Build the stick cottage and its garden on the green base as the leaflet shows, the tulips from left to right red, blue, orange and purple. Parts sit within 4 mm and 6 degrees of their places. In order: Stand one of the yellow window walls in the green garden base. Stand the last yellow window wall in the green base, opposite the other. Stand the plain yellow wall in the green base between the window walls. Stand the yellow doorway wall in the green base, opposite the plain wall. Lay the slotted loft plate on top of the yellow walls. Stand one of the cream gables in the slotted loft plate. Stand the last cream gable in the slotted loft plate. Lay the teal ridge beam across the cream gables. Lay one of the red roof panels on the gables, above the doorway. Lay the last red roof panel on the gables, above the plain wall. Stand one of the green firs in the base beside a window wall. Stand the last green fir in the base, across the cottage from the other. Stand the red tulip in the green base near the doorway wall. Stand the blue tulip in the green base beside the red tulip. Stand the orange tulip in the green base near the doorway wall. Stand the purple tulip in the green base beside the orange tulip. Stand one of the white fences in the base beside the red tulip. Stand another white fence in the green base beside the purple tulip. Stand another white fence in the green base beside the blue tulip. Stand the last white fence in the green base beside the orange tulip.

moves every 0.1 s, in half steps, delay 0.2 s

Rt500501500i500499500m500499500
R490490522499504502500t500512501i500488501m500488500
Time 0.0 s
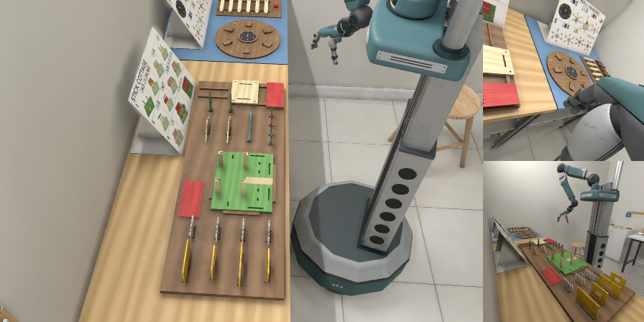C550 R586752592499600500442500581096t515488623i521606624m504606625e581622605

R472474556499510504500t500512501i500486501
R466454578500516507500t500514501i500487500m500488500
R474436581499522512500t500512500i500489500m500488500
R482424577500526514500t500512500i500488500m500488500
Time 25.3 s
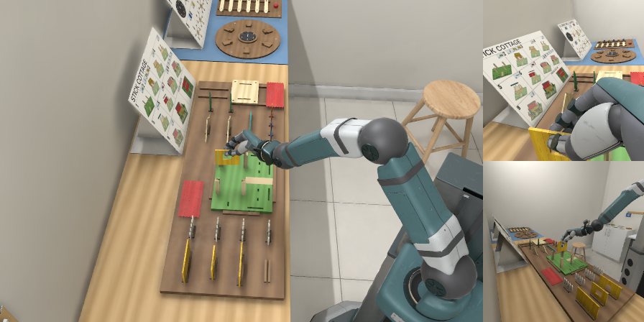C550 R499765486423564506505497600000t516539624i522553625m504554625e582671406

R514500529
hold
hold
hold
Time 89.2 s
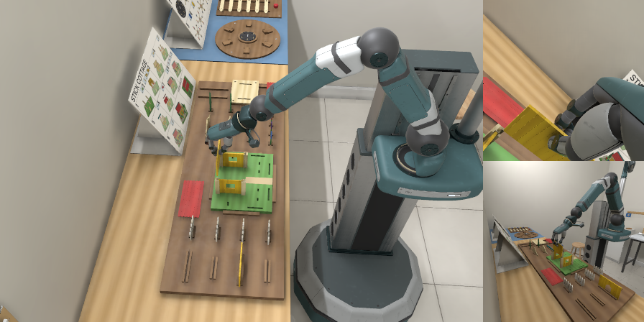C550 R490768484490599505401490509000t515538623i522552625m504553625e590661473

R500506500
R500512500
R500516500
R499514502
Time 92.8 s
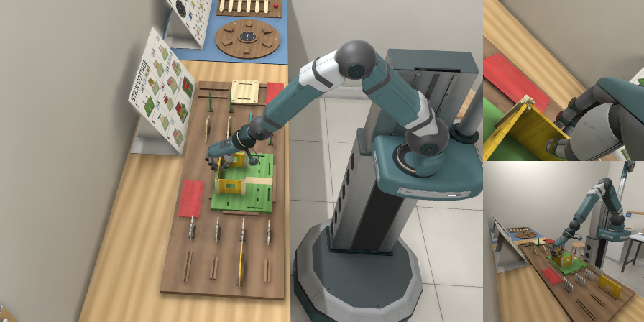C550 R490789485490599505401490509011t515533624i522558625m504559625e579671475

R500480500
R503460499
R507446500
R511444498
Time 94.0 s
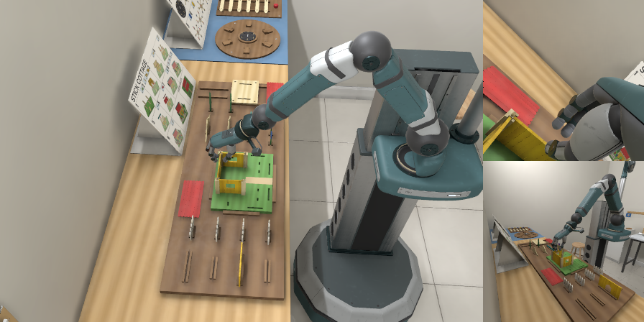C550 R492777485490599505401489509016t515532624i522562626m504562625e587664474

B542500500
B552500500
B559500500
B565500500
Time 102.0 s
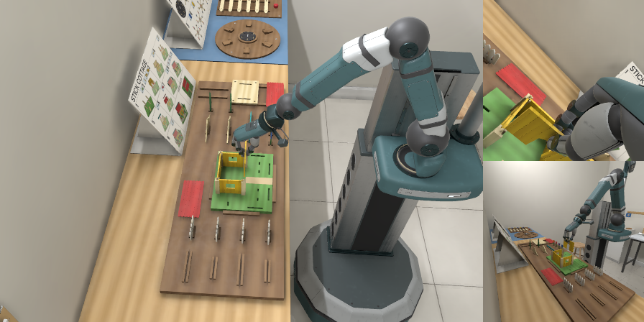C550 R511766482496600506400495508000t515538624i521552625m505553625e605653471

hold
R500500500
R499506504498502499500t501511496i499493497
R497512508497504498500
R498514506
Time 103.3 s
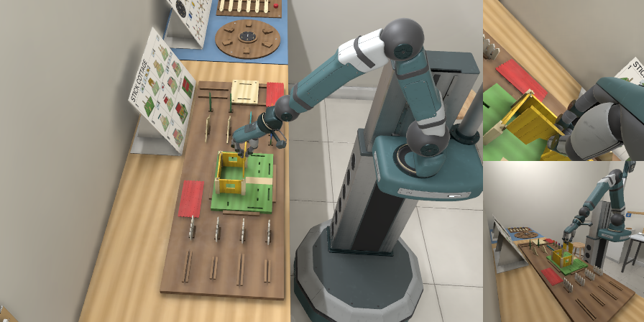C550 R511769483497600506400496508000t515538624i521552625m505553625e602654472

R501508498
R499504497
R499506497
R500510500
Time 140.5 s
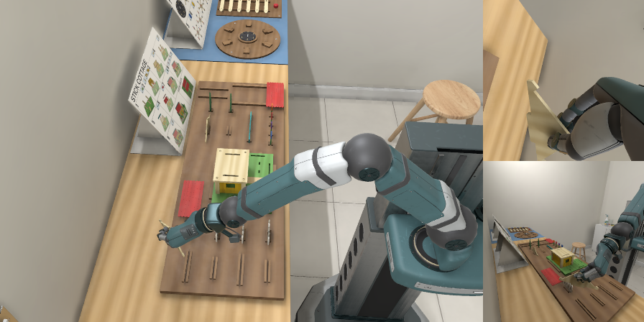C550 R460768411453568556423500436000t515540624i521554625m504554625e572672397

B466500500
B461500500
B457500500
B452500500
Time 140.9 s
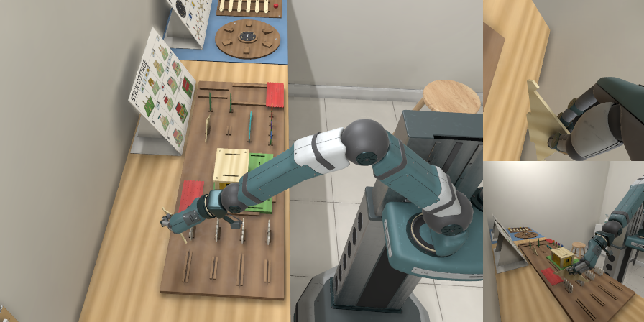C550 R461768422453568556423500436000t515540624i521554625m504554625e573672409

B447500499
B442500499
B439500499
B436500499
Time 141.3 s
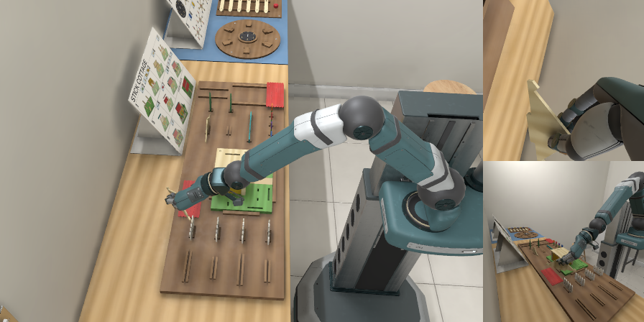C550 R462768442453568556423500436000t515540624i521554625m504554625e574672428

B433500499
B430500499
B427500499
B425500499
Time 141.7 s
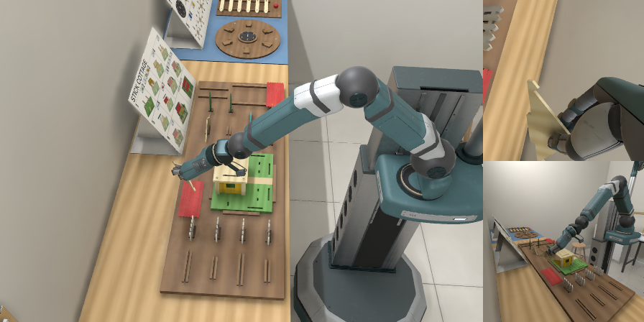C550 R464768469453568556423500436000t515540624i521554625m504554625e576672455

B424500499
Rt500510497m501495497 B423500499
B422500499
B423500499
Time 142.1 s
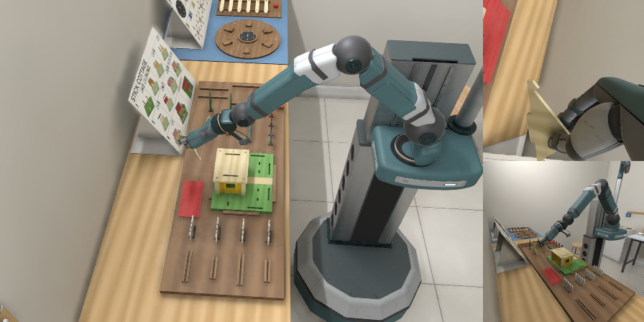C550 R466768500453568556423500436000t515540624i521554625m504554625e579672486

B423500498
B424500498
B424500499
B426500499
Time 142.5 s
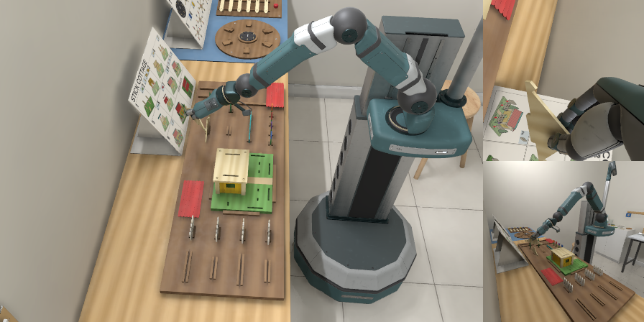C550 R469768529453568556423500437000t515539624i521554625m504553625e581672518

B427500499
B430500499
B433500499
B437500499
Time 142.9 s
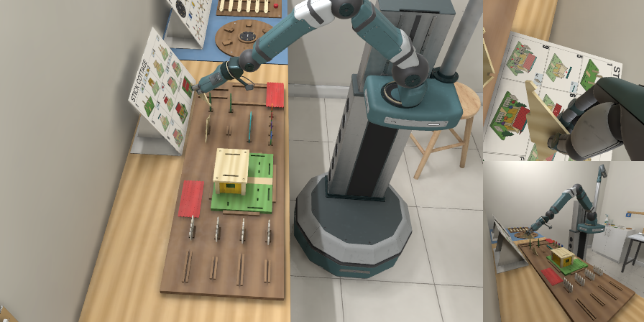C550 R472768565454568557422500437000t515539624i521554625m504553625e584672549

B440500499
B444500499
B448500499
B452500499
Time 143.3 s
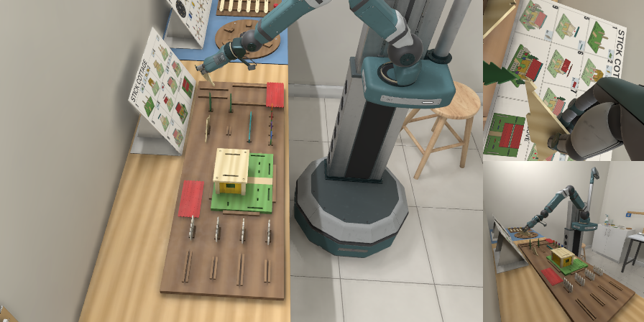C550 R474768592454568557422500437000t515539624i521554625m504553625e586672576

B457500499
B462500499
Rm500496498 B467500500
B473500500
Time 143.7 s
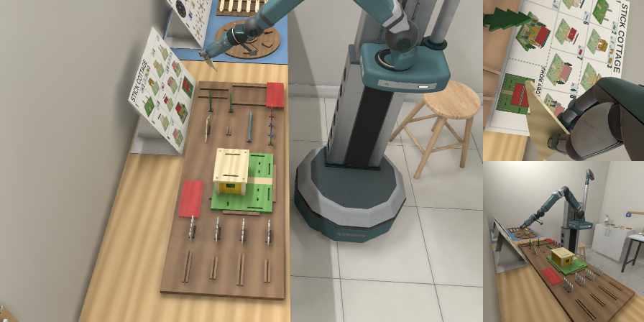C550 R476768612454568557422500437000t515539624i521554625m504553625e588672596

B478500500
B484500500
B490500500
hold
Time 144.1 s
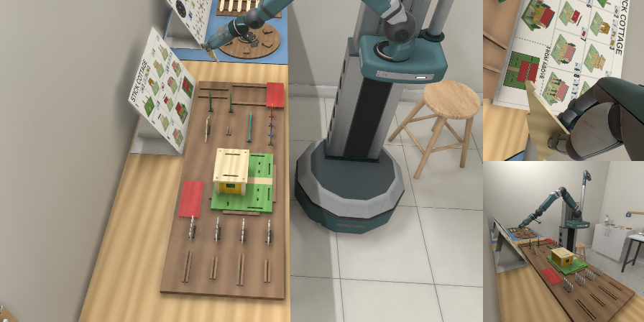C550 R477768624454568557422500437000t515539624i521554625m504553625e589672608

hold
hold
hold
hold
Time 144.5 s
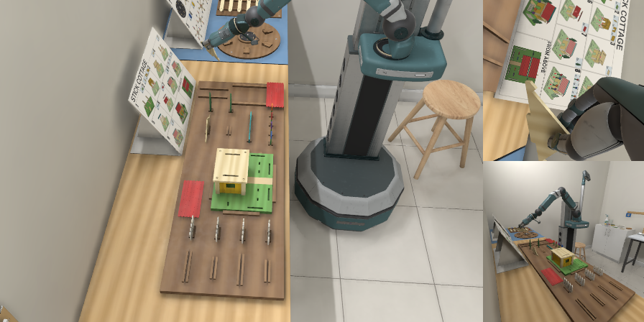C550 R477768627454568557422500437000t515539624i521554625m504553625e589672611

hold
hold
B493500500
B483500500
B478500500
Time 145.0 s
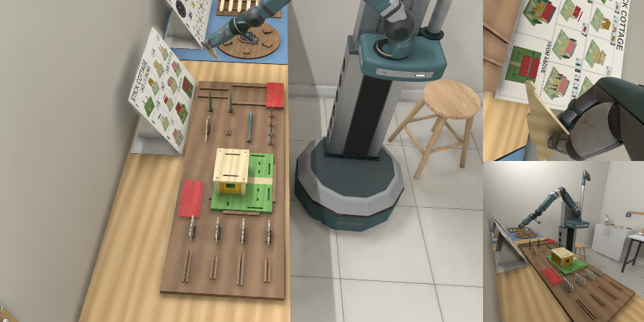C550 R477768627454568557422500437000t515539624i521554625m504553625e589672611

B485500500
hold
hold
hold
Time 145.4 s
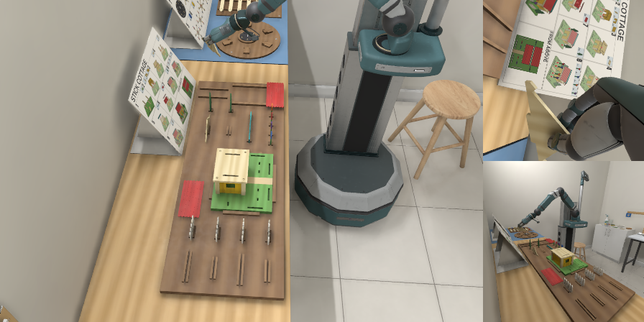C550 R478768635454568557422499437000t515539624i521554625m504553625e590672618

hold
hold
hold
R499500497
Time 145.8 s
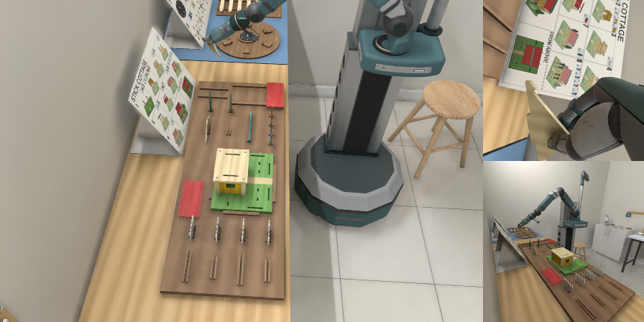C550 R478768634454568557422500437000t515539624i521554625m504553625e590672618

R494500484500496500500
R482498449500490500500
R466498400501482498500t501511496i499493497m500497499
R460498349501474498500
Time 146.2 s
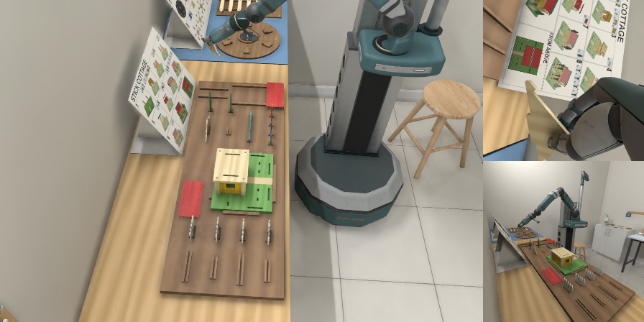C550 R477768632453568557423500437000t515539624i521554625m504553625e590673617

R460496299503466499500
R468494256503460499500
R487494220503456499500
R512494194503452499500
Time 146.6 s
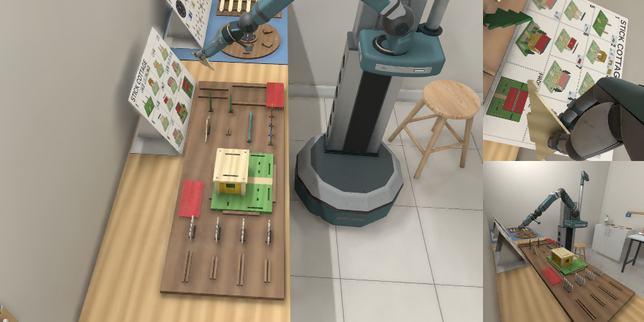C550 R470767609447568551432501427000t515540624i520554625m504554625e586677607

R542492185503450499500
R571492188503452499500
R595492207503454499500
R612494235502458501500
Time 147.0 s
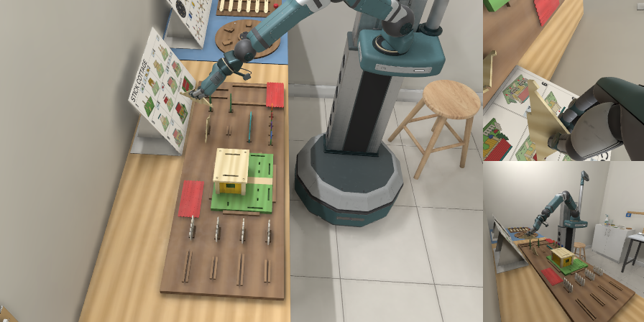C550 R469766544433567531462505408000t515540624i520554625m504554625e585685585

R617494275502462501500
R605494324502470501500
R583494375500478500500
R552498427500488500500
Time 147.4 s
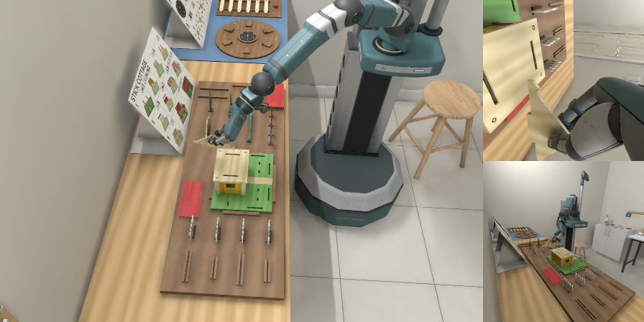C550 R489765490426567511491507401000t515540624i520554625m504554625e592693564

R525500466500494500500
hold
R504500498
hold
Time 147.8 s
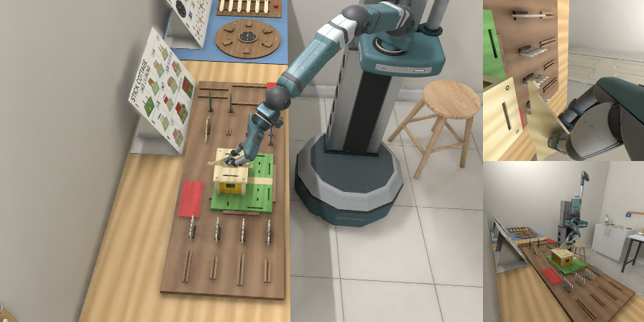C550 R501764472426567504502508400000t515540624i520554625m504554625e597696557

R503504499
R500524500
R500542500t500510497m501496498
R500534500
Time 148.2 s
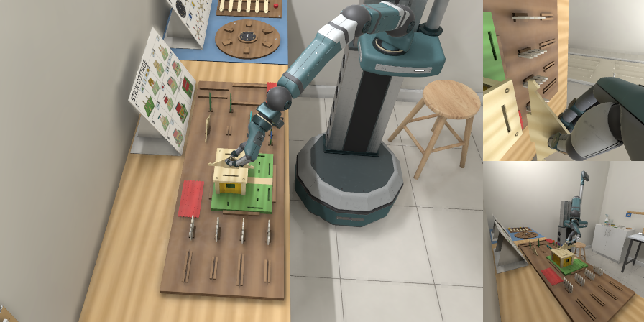C550 R501764472426567504502508400000t515540624i520554625m504554625e597696557

R500514500
hold
hold
R499504502496500502500
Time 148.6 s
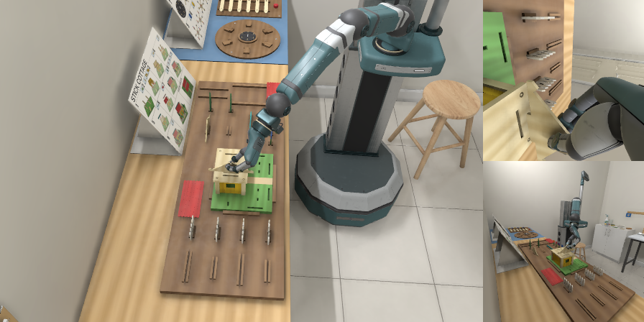C550 R501770472426567504502508400000t515540624i520554625m505554625e596699556

R499510504494500505500
R501512503495500504500
R500512500
R500508500
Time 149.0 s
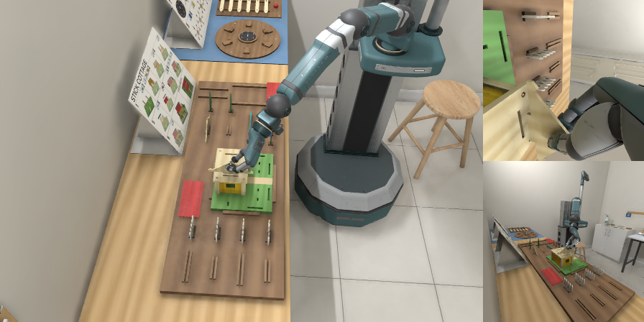C550 R501771472424565502502506400000t515540624i520554625m505554625e596698556

hold
hold
hold
R502502501
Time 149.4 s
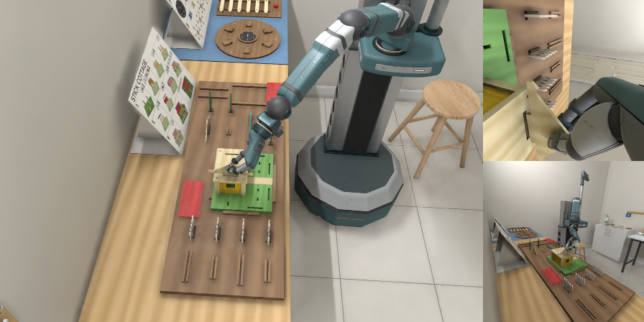C550 R501773472424565502501505400000t515540624i520554625m505554625e596699556

R501504503
R501506503
R500508500
R500508500
R500508500
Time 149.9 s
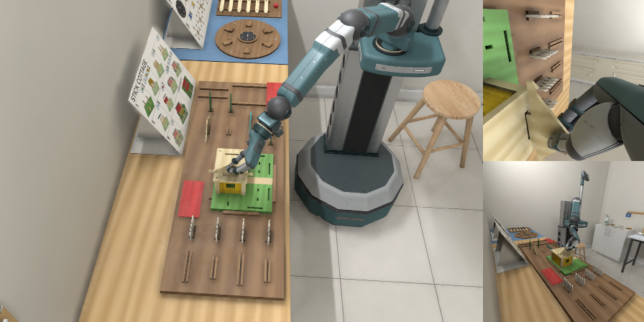C550 R501774473424565502501505400000t515540624i520554625m505554625e596699556

hold
hold
hold
hold
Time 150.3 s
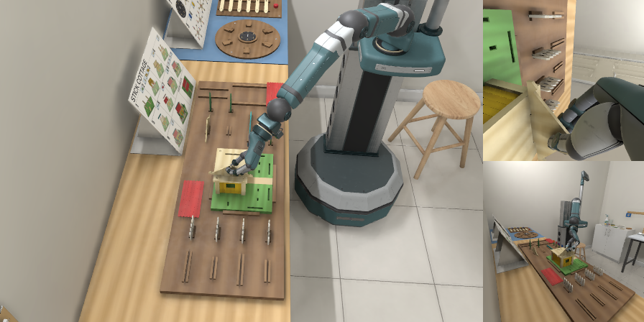C550 R501775473424565502501505400000t515540624i520554625m505554625e595700556

hold
R502498501
hold
hold
hold
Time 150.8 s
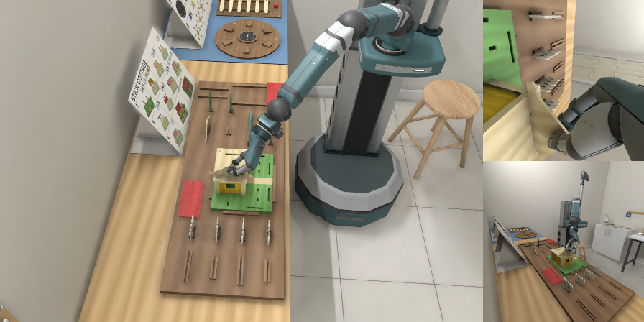C550 R501775473424565502501505400000t515540624i520554625m505554625e595700556

R499502502497500501500
R499504504496502502500
R499504504
hold
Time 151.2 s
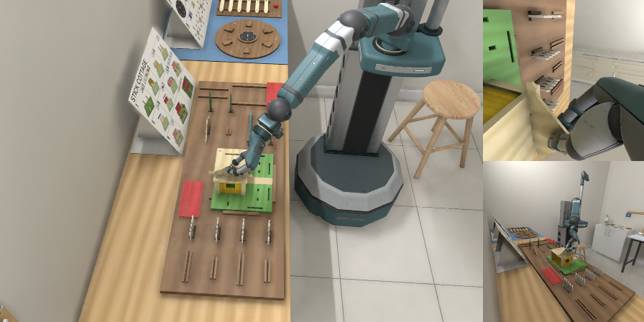C550 R501775473424565502501504400000t515539624i520554625m505554625e596699556

hold
hold
Rt501508497i500495498
Rt500503499i500498499m500499499
Rt500499500i500501500m500501500
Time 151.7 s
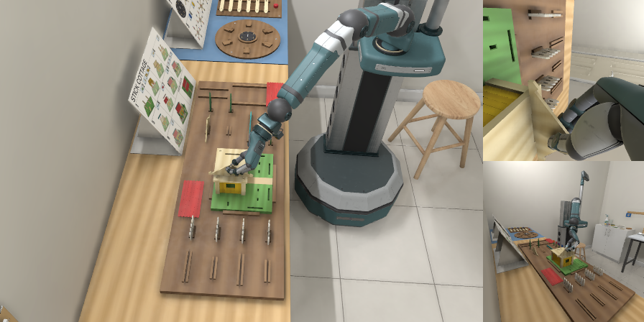C550 R501776473423564501501503400000t515539624i520554625m505554625e595699556

Rt500497500i500503500m500503500
Rt500495500i500505500m500505500
Rt500493500i500507500m500507500
Ri500505500
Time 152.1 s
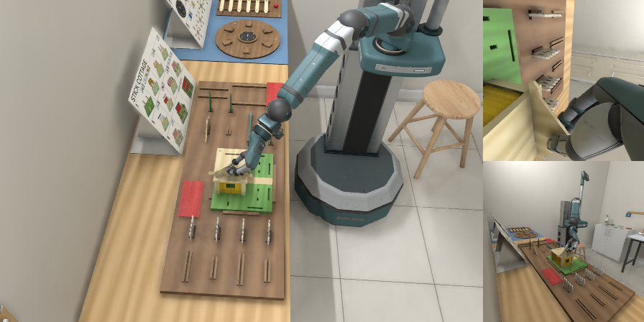C550 R501776473423564502501503400004t515537624i520557625m505556625e595699556

Rt500497500
R500496500
R500478500i501500500
R500454500
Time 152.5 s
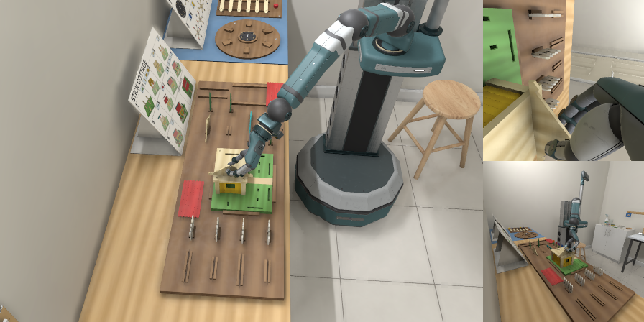C550 R501776473423564502501503400016t515531624i520562625m505562625e595699556

R500434500
R498428506
R494446537500504500500
R488468574499510497500
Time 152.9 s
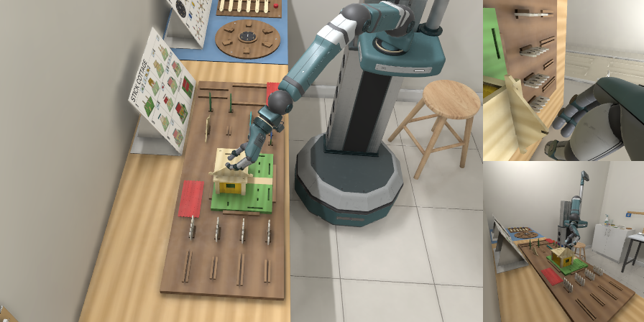C550 R501766473423564501501503400016t515531624i521562625m505562625e597695558

R484486598499514497500
R482496604499514497500
R481500606499516497500
R480500607499516497500
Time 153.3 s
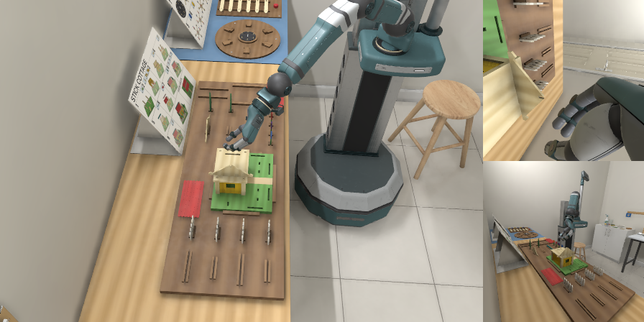C550 R499759489424565507494503400016t515531624i521562625m505562625e598684564

R479500609499516497500
R480500607499518497500
R480500607499518497500
R480498607499518497500
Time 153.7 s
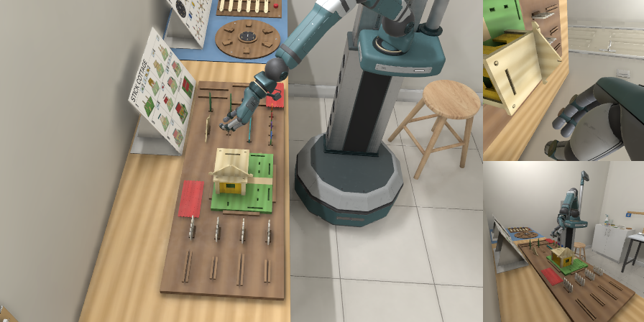C550 R496760511427566514482502402016t515531624i521562625m505562625e599676573

R481500610499518497500
R481498610499518497500
R482500609499518497500
R480500607499518497500
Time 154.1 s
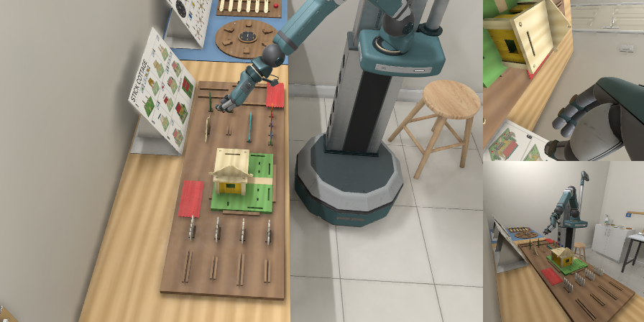C550 R492760533430568523470501405016t515531624i521562625m505562625e599671582

R479500609499520497500
R479498609499520497500
R481500610499520497500
R482500609498520499500
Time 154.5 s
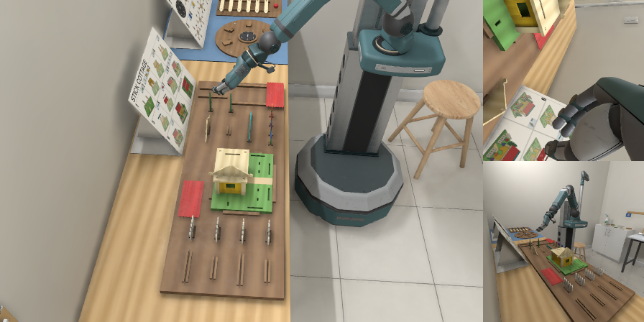C550 R489760555435569531458501409016t515531624i521562625m505562625e599668590

R481500610498520499500
R481498610499520497500
R481498610499520497500
R482500609498520499500
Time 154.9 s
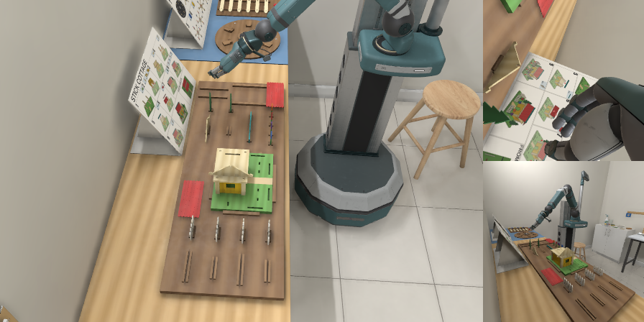C550 R485760577441571539445501416016t515531624i521562625m505562625e598666598

R481500610498520499500
R481500610498520499500
R482500609498520499500
R482500609498520499500
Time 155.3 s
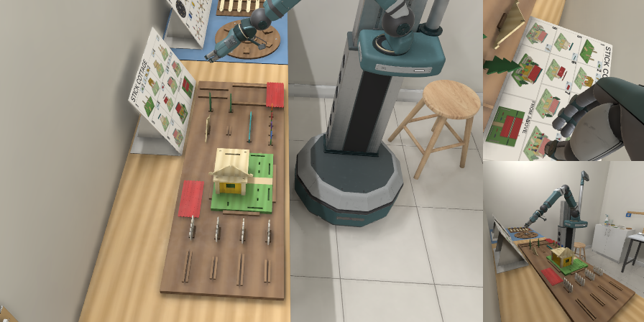C550 R482759599448572546434500425016t515531624i521562625m505562625e596666605

R482498609498520499500
R484498602498518499500
R490498568498512499500
hold
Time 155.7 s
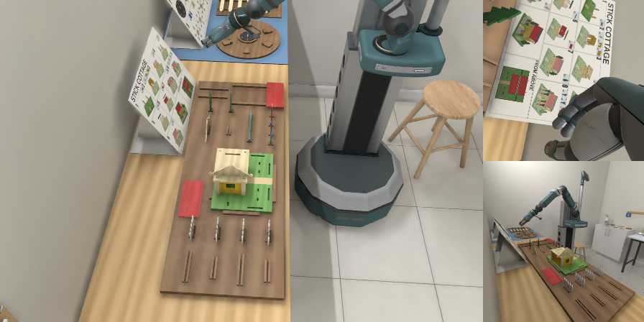C550 R478759622456573552424500435016t515531624i521562625m505562625e594668612

hold
R502500501
hold
hold
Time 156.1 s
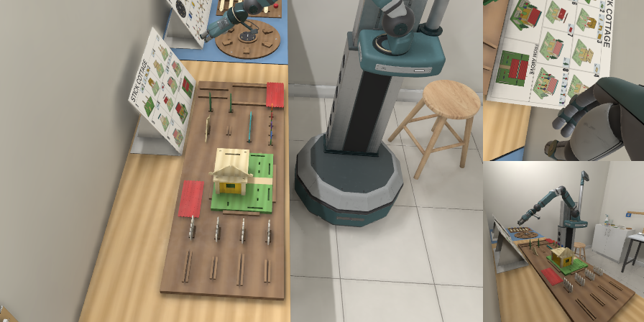C550 R477759627458574553422500438016t515531624i521562625m505562625e593669615

B501500500
B505500500
B510500500
B516500500
